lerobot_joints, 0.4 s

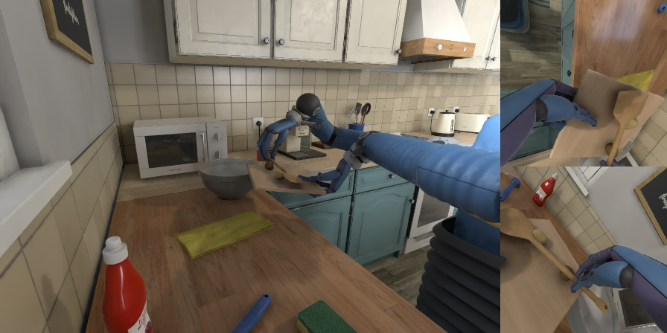R joints 69 88 -36 128 71 -73 36, 583 -487 191, 25 -7 -97, 97 8 25, 9, tips 15 35 144, 23 58 142, 5 58 142, -11 57 138. L joints 107 -3 -88 115 -127 85 83, 531 -359 141, 81 -58 -11, 3 -14 99, 9, tips 15 -34 145, 24 -58 143, 6 -58 143, -9 -36 58. Torso joints 273. Camera 961 269 416, -35 -89 -29, -93 37 -1
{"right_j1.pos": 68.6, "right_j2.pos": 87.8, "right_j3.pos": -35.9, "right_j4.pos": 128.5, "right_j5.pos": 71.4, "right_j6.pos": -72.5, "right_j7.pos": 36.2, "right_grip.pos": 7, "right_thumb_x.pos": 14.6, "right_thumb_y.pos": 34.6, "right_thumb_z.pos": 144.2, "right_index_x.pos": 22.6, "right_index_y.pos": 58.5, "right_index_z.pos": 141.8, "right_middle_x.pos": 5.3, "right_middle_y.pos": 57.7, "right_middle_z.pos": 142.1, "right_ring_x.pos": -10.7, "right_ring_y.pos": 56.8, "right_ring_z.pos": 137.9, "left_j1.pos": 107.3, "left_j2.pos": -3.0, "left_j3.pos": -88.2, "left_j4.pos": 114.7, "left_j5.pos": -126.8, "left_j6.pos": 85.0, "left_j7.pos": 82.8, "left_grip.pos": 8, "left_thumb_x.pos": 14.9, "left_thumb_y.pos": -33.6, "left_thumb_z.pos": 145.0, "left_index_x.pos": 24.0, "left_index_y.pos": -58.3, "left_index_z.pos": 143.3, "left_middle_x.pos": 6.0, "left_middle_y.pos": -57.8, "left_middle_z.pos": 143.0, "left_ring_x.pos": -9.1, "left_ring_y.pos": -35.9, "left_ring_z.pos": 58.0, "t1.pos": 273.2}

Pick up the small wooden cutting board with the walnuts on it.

{"right_j1.pos": 68.3, "right_j2.pos": 88.5, "right_j3.pos": -35.7, "right_j4.pos": 127.6, "right_j5.pos": 65.2, "right_j6.pos": -79.4, "right_j7.pos": 44.6, "right_grip.pos": 0, "right_thumb_x.pos": 14.8, "right_thumb_y.pos": 48.6, "right_thumb_z.pos": 142.9, "right_index_x.pos": 21.7, "right_index_y.pos": 51.4, "right_index_z.pos": 139.2, "right_middle_x.pos": 6.0, "right_middle_y.pos": 53.3, "right_middle_z.pos": 140.4, "right_ring_x.pos": -10.6, "right_ring_y.pos": 55.3, "right_ring_z.pos": 137.4, "left_j1.pos": 106.1, "left_j2.pos": -0.4, "left_j3.pos": -88.6, "left_j4.pos": 111.0, "left_j5.pos": -126.8, "left_j6.pos": 71.4, "left_j7.pos": 68.6, "left_grip.pos": 0, "left_thumb_x.pos": 16.9, "left_thumb_y.pos": -51.6, "left_thumb_z.pos": 142.0, "left_index_x.pos": 20.4, "left_index_y.pos": -40.3, "left_index_z.pos": 135.3, "left_middle_x.pos": 6.0, "left_middle_y.pos": -41.8, "left_middle_z.pos": 135.0, "left_ring_x.pos": -9.1, "left_ring_y.pos": -35.9, "left_ring_z.pos": 57.9, "t1.pos": 272.4}
